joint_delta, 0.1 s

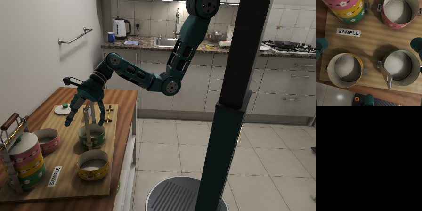R joints -45 13 108 35 -74 121, 381 390 209, 29 31 -90, 24 -94 -25, 144, tips 0 -80 153, 70 40 153, -70 40 153. Torso joints 765. Base. Camera -197 875 652, 40 -79 -48, -88 -47 5

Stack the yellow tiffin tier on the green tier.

R431480477478593488499t500500500i500500500m500500500 B500500500
